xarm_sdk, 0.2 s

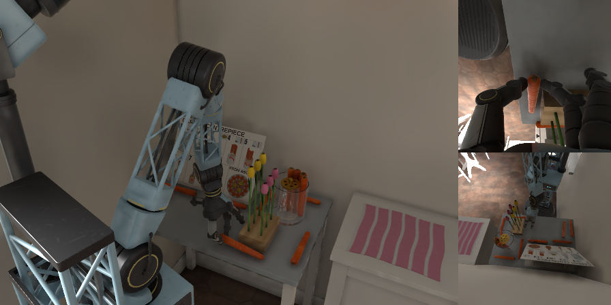R 501 80 785, 6 -21 -98, 96 27 0, 21, tips 0 -25 176, 30 102 173, 0 20 178, -30 101 173. Base. Camera -316 -678 1806, 64 57 -51, 68 -74 2
arm.set_servo_cartesian([501.2, 80.3, 784.9, 179.8, 12.6, 105.6])
arm.set_gripper_position(119)
arm.move_thumb(0.0, -24.9, 175.8)
arm.move_index(30.3, 101.8, 172.9)
arm.move_middle(0.0, 19.7, 178.0)
arm.move_ring(-30.3, 101.4, 173.4)
base.move(0.0, 0.0, 0.0)

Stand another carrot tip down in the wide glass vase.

arm.set_servo_cartesian([500.0, 83.8, 807.9, 179.9, 15.8, 105.6])
arm.set_gripper_position(34)
arm.move_thumb(0.0, -16.8, 172.8)
arm.move_index(30.3, 95.2, 175.4)
arm.move_middle(0.0, 9.0, 174.4)
arm.move_ring(-30.3, 96.9, 174.9)
